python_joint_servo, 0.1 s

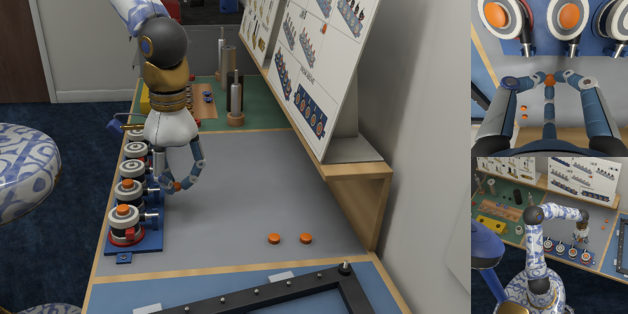R joints -32 38 -55 115 -138 -48 73, 466 -84 73, 1 -1 -100, 49 87 -1, 17, tips 0 -15 146, 15 8 146, -15 9 146. Torso joints 503. Base. Camera 490 -719 479, 12 86 -49, 99 -13 1
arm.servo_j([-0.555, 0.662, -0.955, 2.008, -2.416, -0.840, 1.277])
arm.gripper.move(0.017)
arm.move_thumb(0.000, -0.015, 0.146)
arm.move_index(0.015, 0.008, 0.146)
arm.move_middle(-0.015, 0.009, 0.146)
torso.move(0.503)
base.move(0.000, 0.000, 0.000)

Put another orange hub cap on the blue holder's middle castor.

arm.servo_j([-0.747, 0.557, -1.030, 2.137, -2.481, -0.812, 1.389])
arm.gripper.move(0.002)
arm.move_thumb(0.000, -0.012, 0.144)
arm.move_index(0.010, 0.006, 0.144)
arm.move_middle(-0.011, 0.006, 0.144)
